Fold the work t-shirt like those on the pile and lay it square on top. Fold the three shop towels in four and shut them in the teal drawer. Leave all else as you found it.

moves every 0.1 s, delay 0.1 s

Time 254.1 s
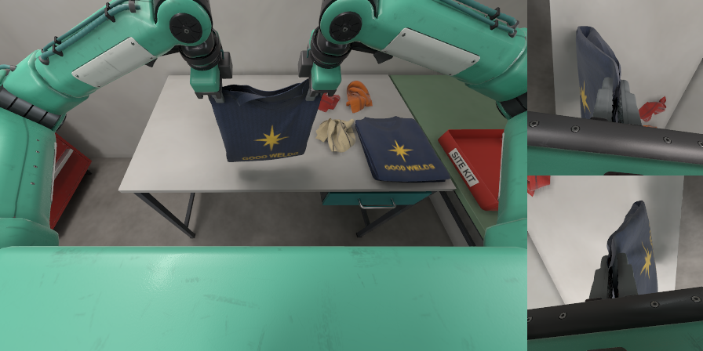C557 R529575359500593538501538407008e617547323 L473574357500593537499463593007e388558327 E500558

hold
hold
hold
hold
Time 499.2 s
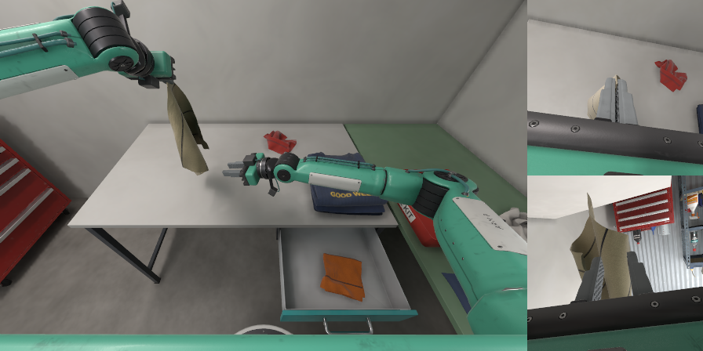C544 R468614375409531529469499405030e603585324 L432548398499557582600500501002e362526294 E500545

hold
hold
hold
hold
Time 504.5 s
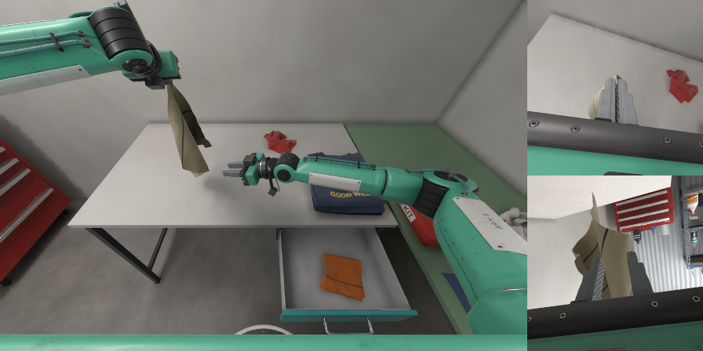C544 R468613375409531529469499405030e603585324 L431548396483557580598500520002e365522296 E500545

L500499493500483501500
L500499492500482501500
L499499492500481500500
L499499493500481500500
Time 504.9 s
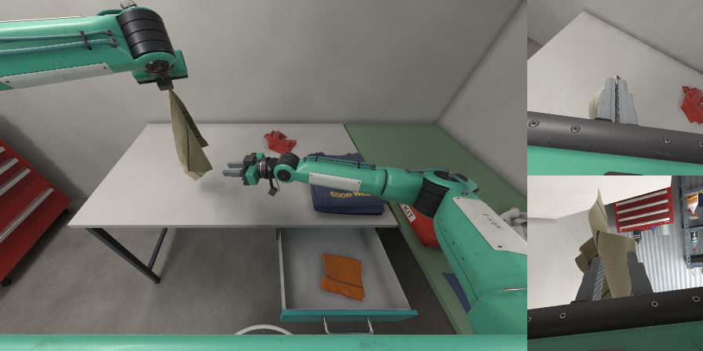C544 R468613375409531529469499405030e603585324 L431548394463557573590501544002e372519302 E500545

L499500493500482500500
L499500493500482500500e522492514
L499499493500482500500
L500498493500482500500
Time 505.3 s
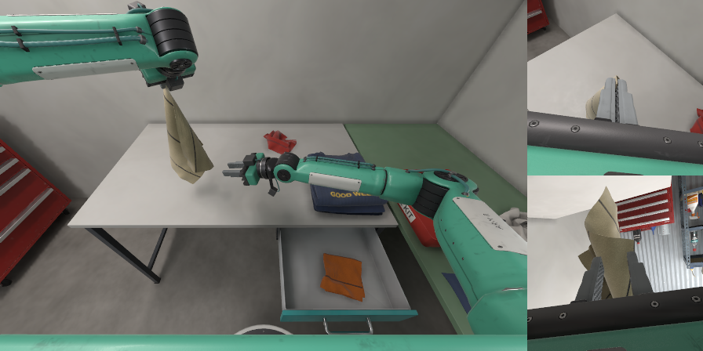C544 R468613375409531529469499405030e603585323 L430548391445557561575500567002e380516307 E500545

L499500493499482501500e524491512
L499500493499482501500e526485508
L499498492500482500500e526483506
L499498492500481500500e526485506
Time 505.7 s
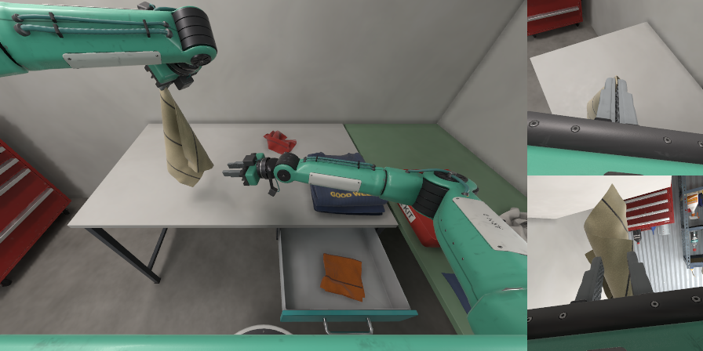C544 R468614375409531529469499405030e603585323 L429548389431557544554501584002e390511311 E500545

L499499492500481500500e527486506
L499500493500482500500e526489505
L499499493500483500500e525490505
L499499493500483500500e524491505
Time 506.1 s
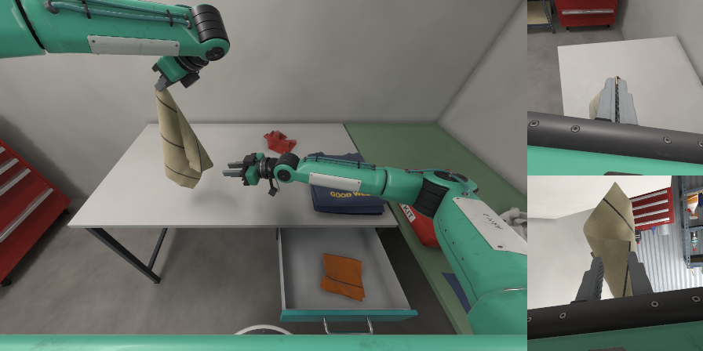C544 R468613375409531529469499405030e603585323 L429548386421557524529501596002e400504313 E500545

L499498493500484500500e523492504
L499499494500487500500e519496504
L499499495500489500500e517497504
L499499496500490500500e515497503
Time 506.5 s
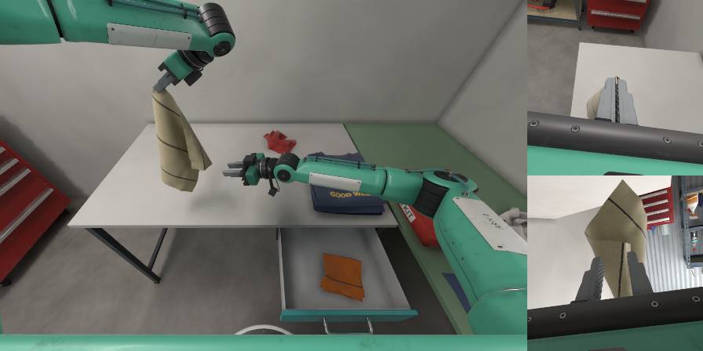C544 R468613375409531529469499405030e603585323 L428548384418557506508501600002e409500314 E500545

L499499496501492500500e513497502
Le509499502
L500499498500499500500
hold
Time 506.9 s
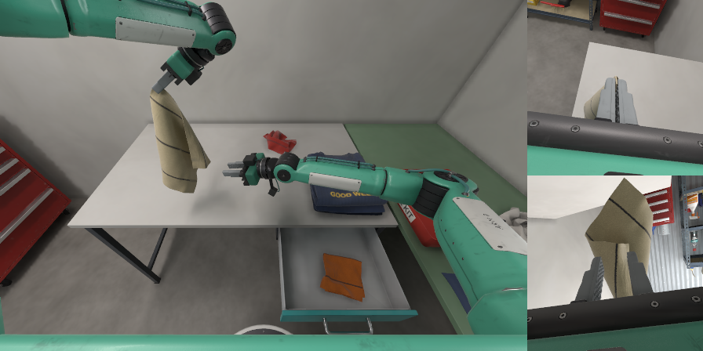C544 R468613375409531529469499405030e603585323 L428548383418557499499500600002e413498314 E500545

hold
L500499499
hold
hold
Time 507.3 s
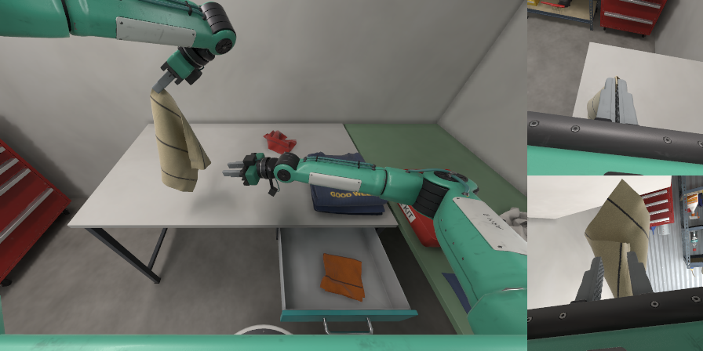C544 R468613375409531529469499405030e603585323 L428548383418557499499501600002e413498314 E500545

L500500499
hold
hold
hold
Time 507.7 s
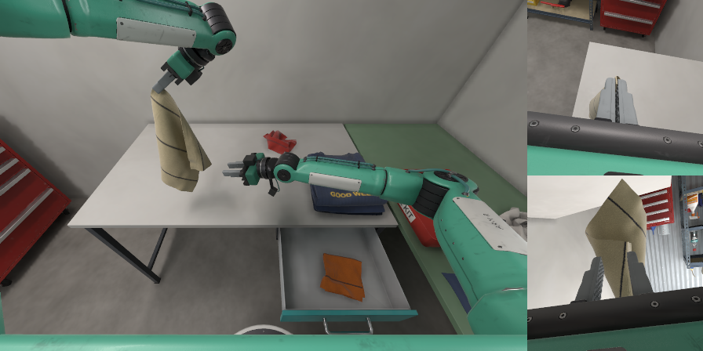C544 R468613375409531529469499405030e603585323 L428548383418557499499501600002e413499314 E500545

hold
hold
hold
hold
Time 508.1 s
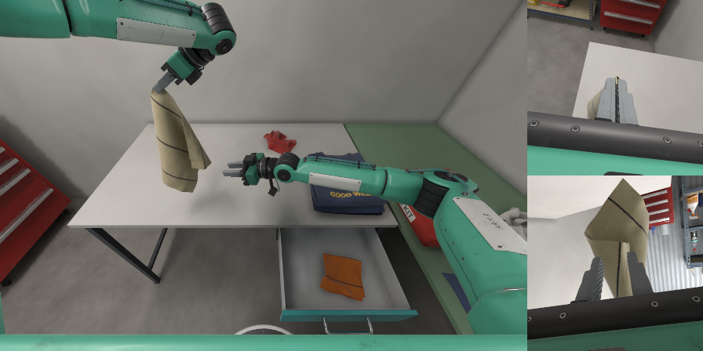C544 R468613375409531529469499405030e603585323 L428548383418557499499501600002e413499314 E500545

hold
hold
hold
hold
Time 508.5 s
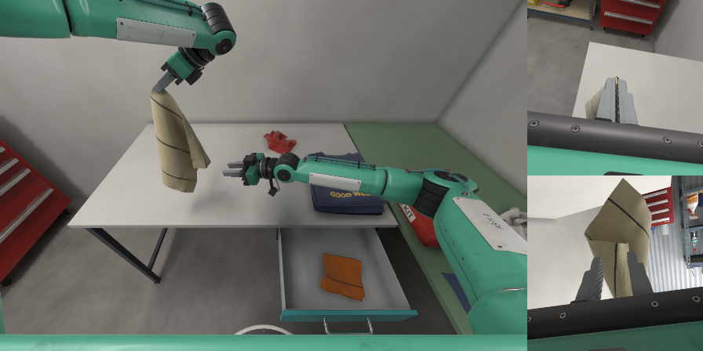C544 R468613375409531529469499405030e603585323 L428548383418557499499501600002e413499314 E500545

hold
hold
hold
hold
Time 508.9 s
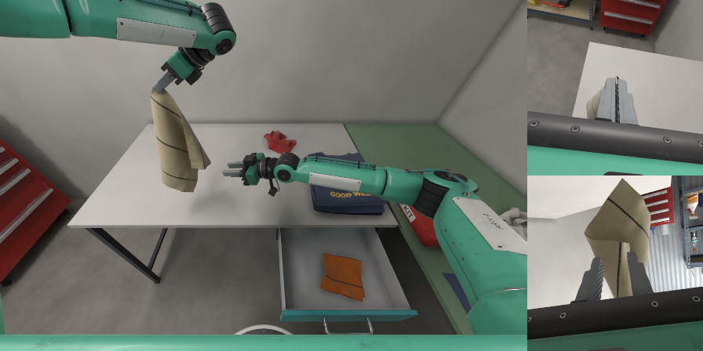C544 R468613375409531529469499405030e603585323 L428548383418557499499501600002e413499314 E500545

hold
hold
hold
hold
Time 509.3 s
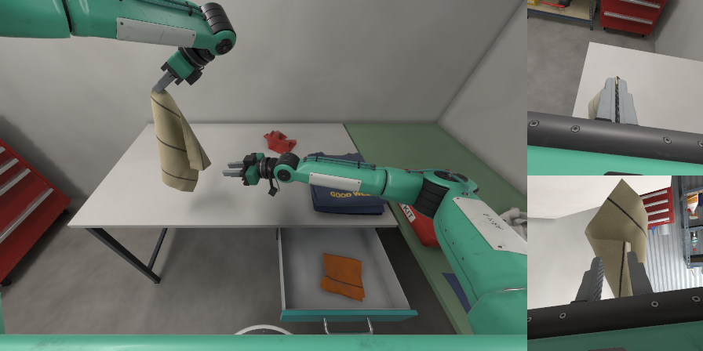C544 R468613375409531529469499405030e603585323 L428548383418557499499501600002e413499314 E500545

hold
hold
hold
hold
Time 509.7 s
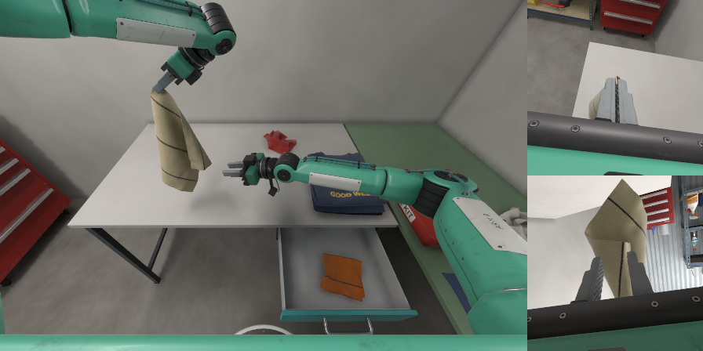C544 R468613375409531529469499405030e603585323 L428548383418557499499501600002e413499314 E500545

hold
hold
hold
hold
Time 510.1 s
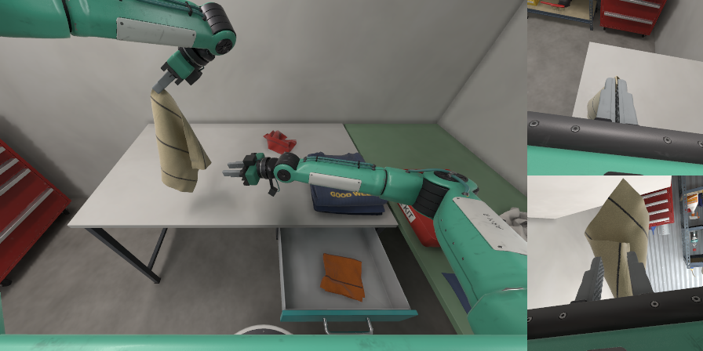C544 R468613375409531529469499405030e603585323 L428548383418557499499501600002e413499314 E500545

hold
hold
hold
hold
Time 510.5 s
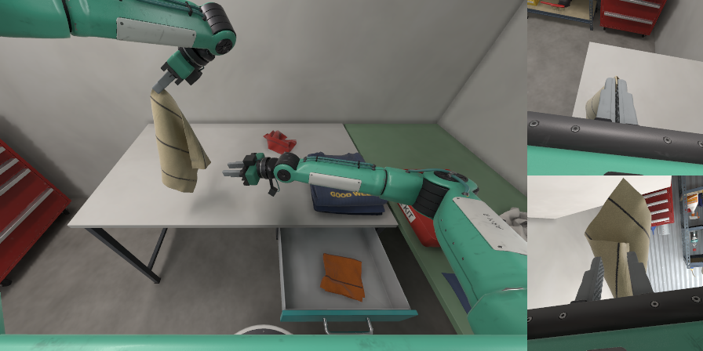C544 R468613375409531529469499405030e603585323 L428548383418557499499501600002e413499314 E500545

hold
R499499496500502500500e499504499
R499498495500505500503e499513496 L502499499
R499497493500509500500e497535487 L504499500
R499497494500512500500e491552480 L505499500
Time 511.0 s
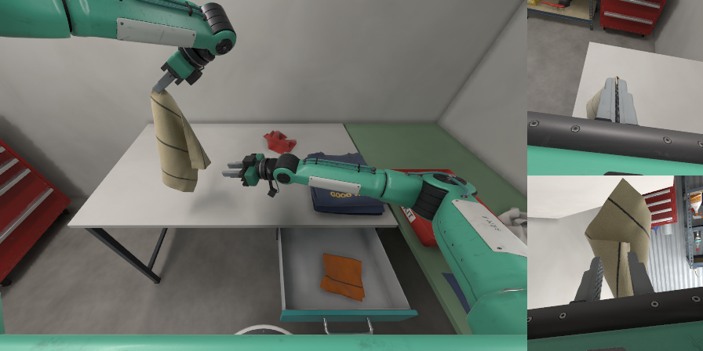C544 R468613374410531532466499406033e603588322 L428548384418557499499501600002e414499314 E500545

R499497494501515500500e485556477 L505499500
R500496495501517500500e480552477 L505499501
R500495495501517500500e477545478 L505499502
R500496495500517500504 L506499502
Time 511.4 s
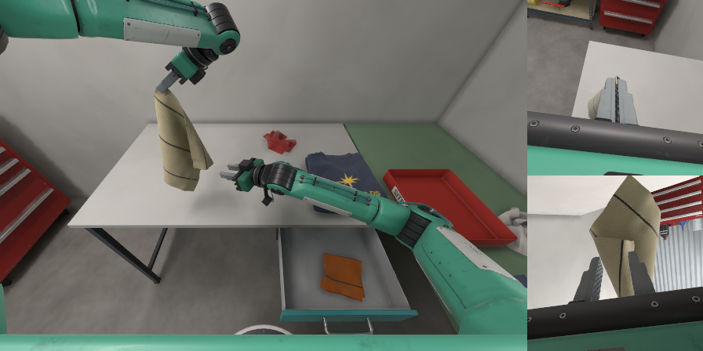C544 R468612372419531550448500415033e598610313 L430548384418557499499501600002e416499315 E500545

R500496495500517500500 L507499501
R500497496501517500500 L506499501
R500497496501517500500 L505499501
R500497497500517500503 L506499501
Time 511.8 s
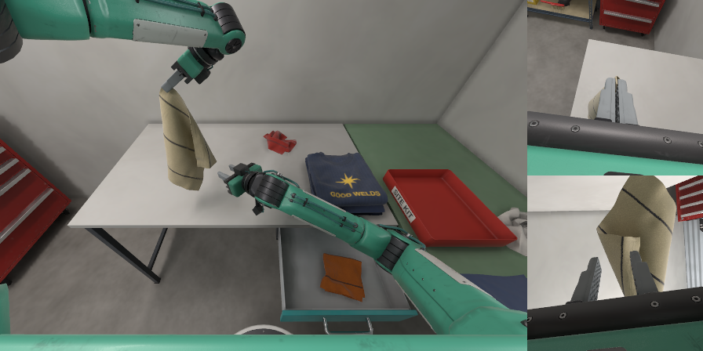C544 R468611371434531568428500430037e586625305 L433548386418557499499501600002e418500317 E500545

R500497498500517500500 L506499501e511501503
R501497498500517500500 L507500501
R500497499500517500500 L507499501
R499497500500517499500e468507495 L506499501
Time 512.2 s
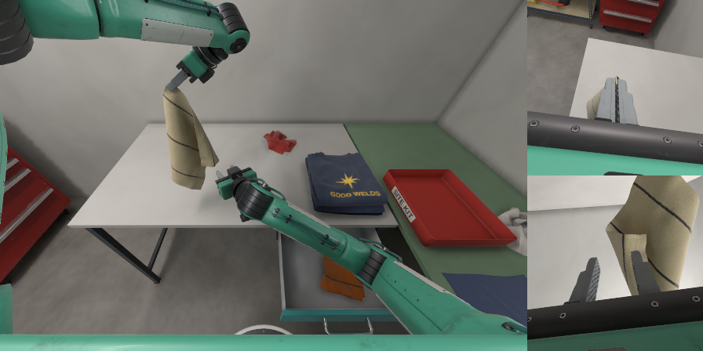C544 R468610370453531583413500451040e573633300 L436548387418557499499501600002e422500317 E500545

R497497500501517499500 L506499502
R496498499501517500503 L506499502
R495498499500517500500 L507499501
R494497500500517500500e465497499 L507499501
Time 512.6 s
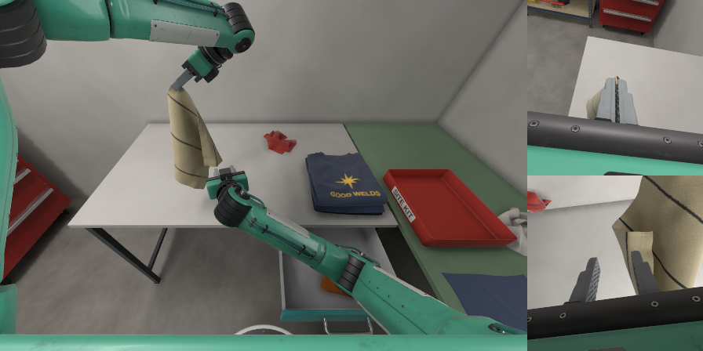C544 R467609370475531592403501474043e559636297 L438548388418557499499501600002e424501318 E500545

R493497501500516500500 L506499501
R491498501500517500500 L506499501e510501502
R490498500500517500500 L507499501
R490498499500515500500e469486507 L507498501
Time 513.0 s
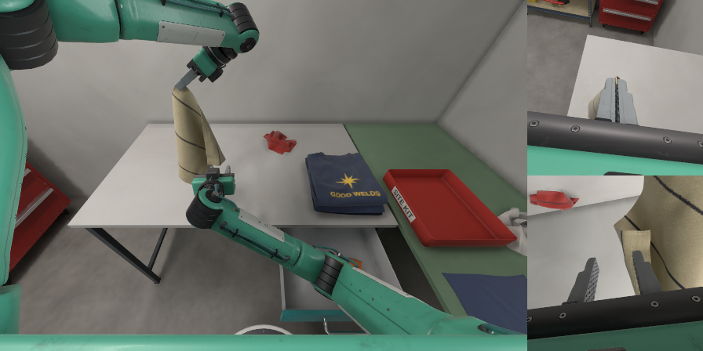C544 R464609371499531595400500499043e543634296 L441548389418557499499501600002e427501319 E500545

R494498499500509500500e487484515
Re502485519
R502499500500501500503e509486518
R498499499500505500500e495486513 L504499499
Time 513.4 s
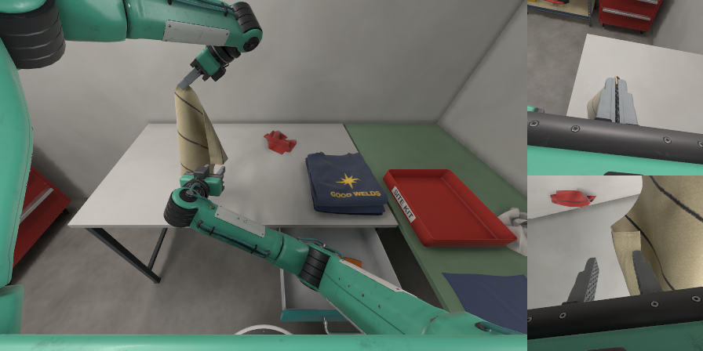C544 R461608371513531594401501514043e536629300 L442548390418557499499501600002e429501319 E500545

R492499500499511500500e478483508 L506499500
R491499499499510500500e481480512
R496498499500505500500e497479518 L501499499
Re507479521
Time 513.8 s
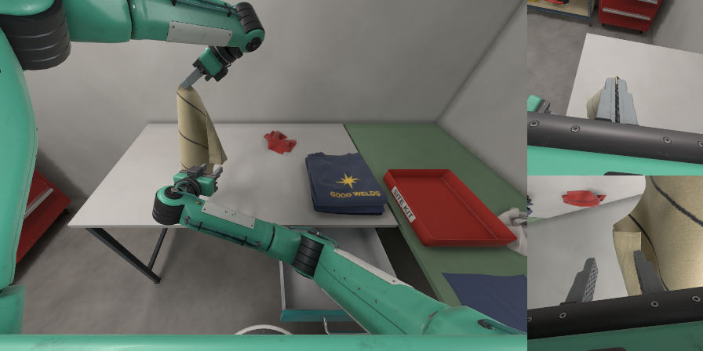C544 R458608372524531592403501525046e531621306 L444548390418557499499501600002e431502320 E500545

R502499499e509478521
R500499499500501501500e504479518 L503499499
R495499499500506501500e489483508 L503499499
R492499499499510500500e478484502 L504499500
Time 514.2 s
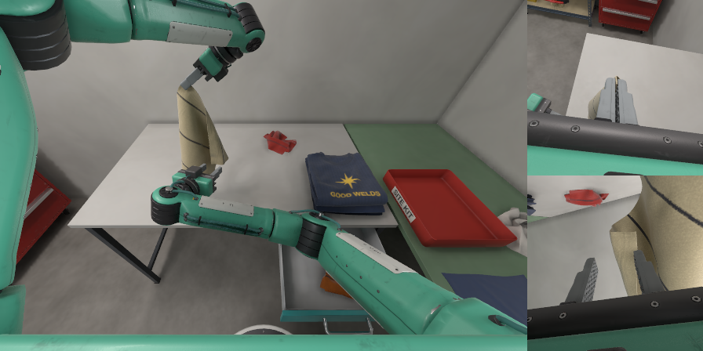C544 R458608372526530592404500527046e533612314 L444548391418557499499501600002e430502320 E500545

R492498499499510500500e477485500 L503498500
R495498500500507500500e484488501 L503499500
R498499499
L503499498
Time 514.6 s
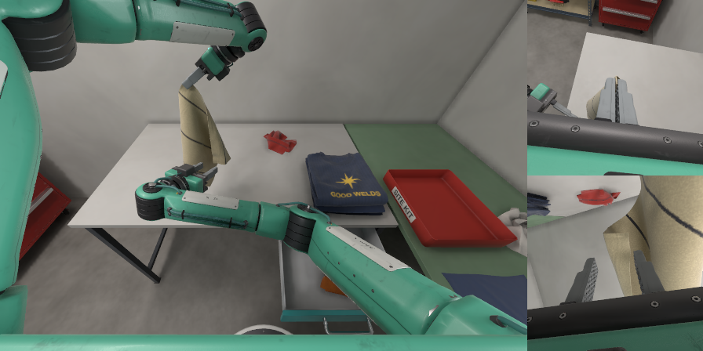C544 R455608372537531587408500539046e525606315 L445548391418557499499501600002e432502320 E500545

hold
hold
hold
hold
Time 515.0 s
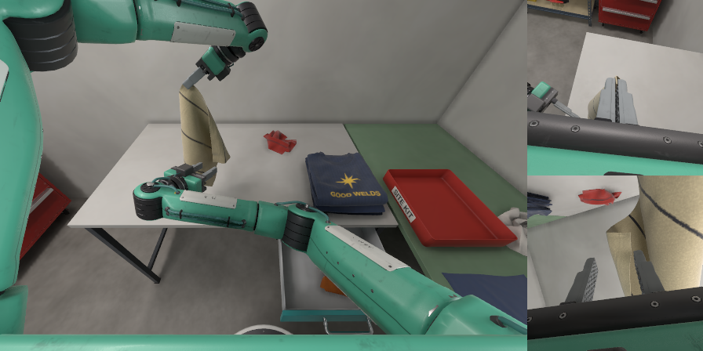C544 R455608372538531587408500540046e525606315 L445548391418557499499501600002e432502320 E500545

R501499500
hold
R502499500 L502498498
hold
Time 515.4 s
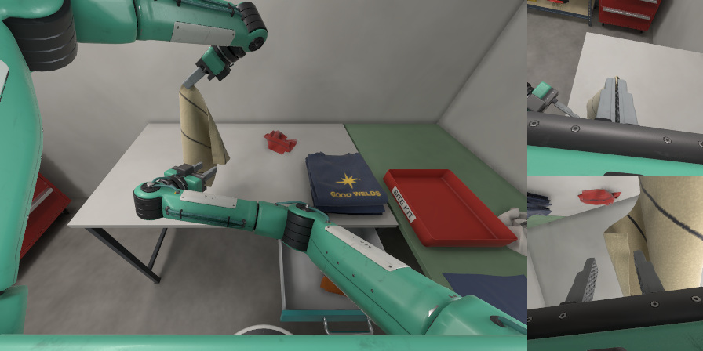C544 R455608372538531587408500540046e525606315 L445548391418557499499501600002e432502320 E500545

hold
hold
hold
hold
hold
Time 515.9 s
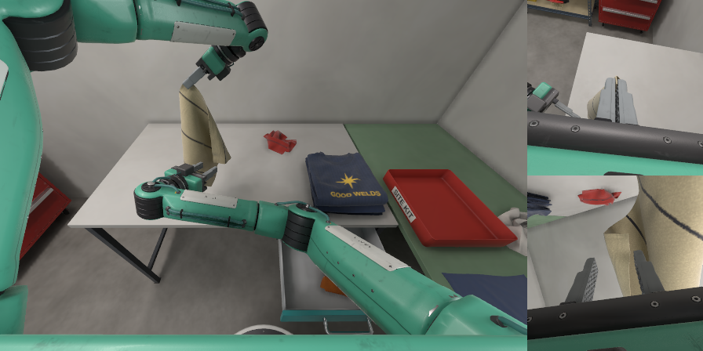C544 R455608372538531587408500540046e525606315 L445548391418557499499501600002e432502320 E500545

hold
hold
hold
hold
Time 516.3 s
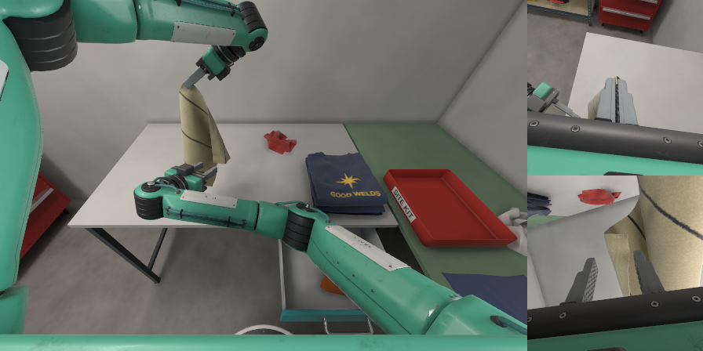C544 R455608372538531587408500540046e525606315 L445548391418557499499501600002e432502320 E500545

hold
hold
hold
hold
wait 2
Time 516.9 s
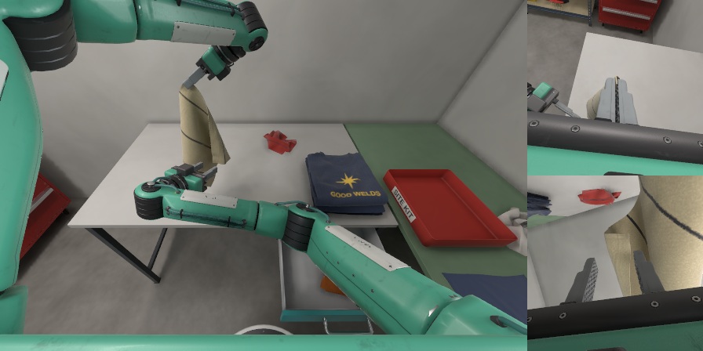C544 R455608372538531587408500540046e525606315 L445548391418557499499501600002e432502320 E500545

hold
hold
hold
hold
hold
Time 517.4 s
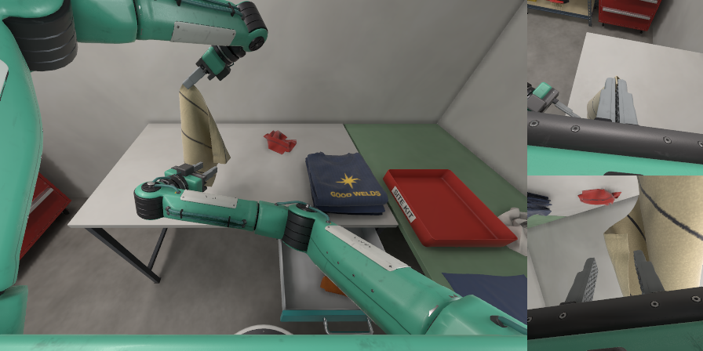C544 R455608372538531587408500540046e525606315 L445548391418557499499501600002e432502320 E500545

R501499500
R504501508
R507502516500500500503
R509504522
R510505523
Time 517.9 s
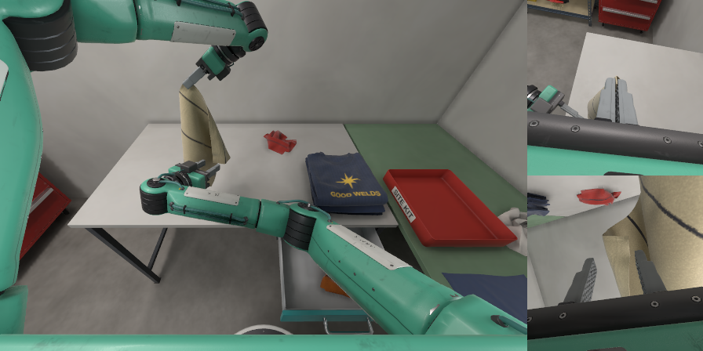C544 R456609377538531587408500540049e526606315 L445548391418557499499501600002e432502320 E500545

R510506523
R510506522
R510506520e507496505 L501499498
R510505517500500500493
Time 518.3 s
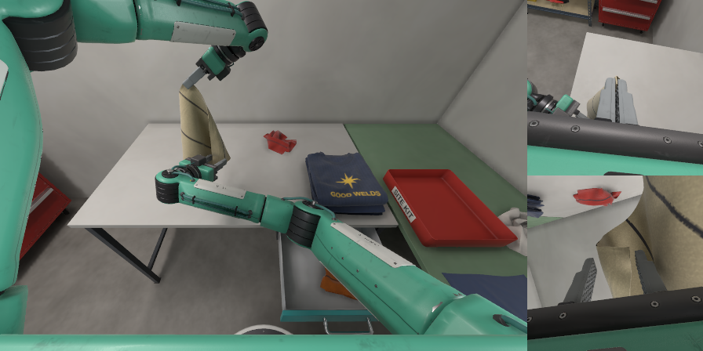C544 R460612388538531587408501540049e528605317 L445548391418557499499501600002e432502320 E500545

R508502509
R505500500500500500487
R503498494
R502497492500500500493
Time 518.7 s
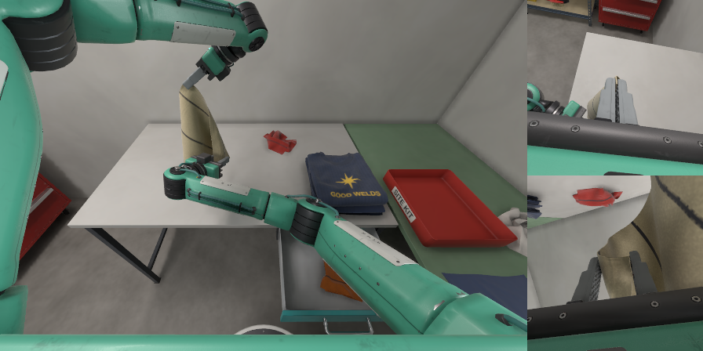C544 R463614391538531587408501540036e531605318 L445548391418557499499501600002e432502320 E500545

R501496492
R502497492500500500494
R502498493
R501498494
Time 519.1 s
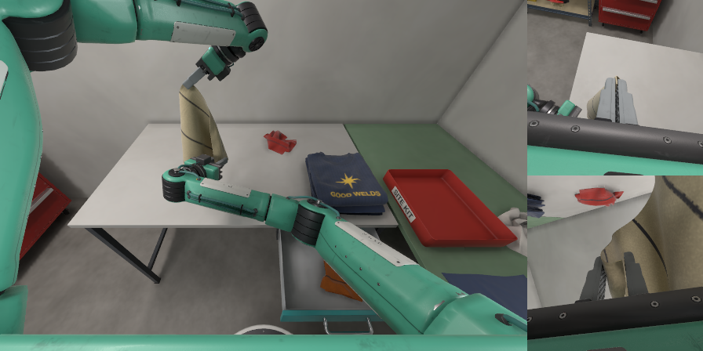C544 R463613388538531587408501540023e532606318 L445548391418557499499501600002e432502320 E500545

R501498496
hold
hold
hold
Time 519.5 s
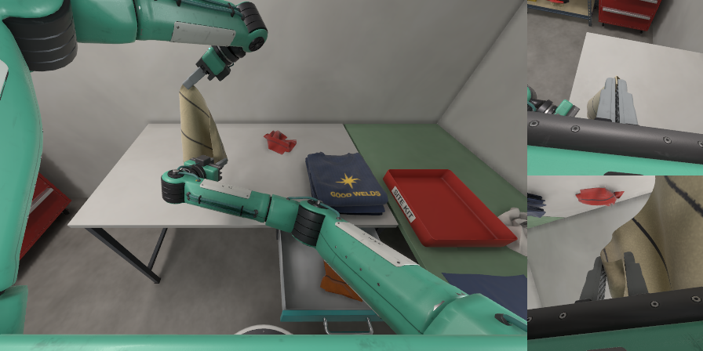C544 R463612387538531587408501540023e532606318 L445548391418557499499501600002e432502320 E500545

hold
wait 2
R501498499501500501490
R501498499501500501490
R501499500501500500493
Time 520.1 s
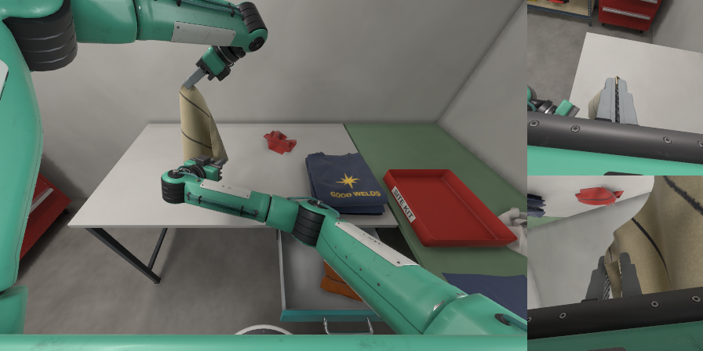C544 R463612387538531587408500540014e532606318 L445548391418557499499501600002e432502320 E500545

R500499500
R500499499
hold
R501499499500500500495
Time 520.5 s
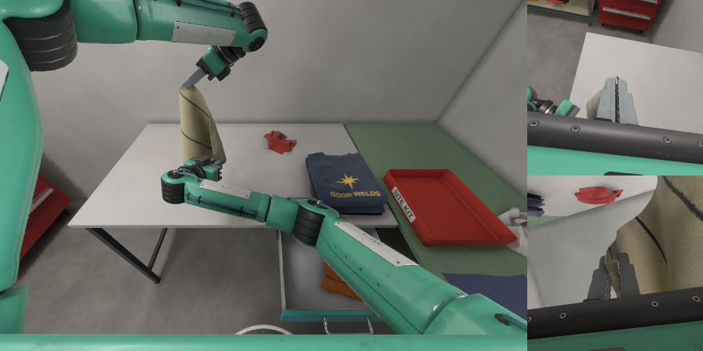C544 R463612387538530587408500540011e532606317 L445548391418557499499501600002e432502320 E500545

hold
hold
hold
hold
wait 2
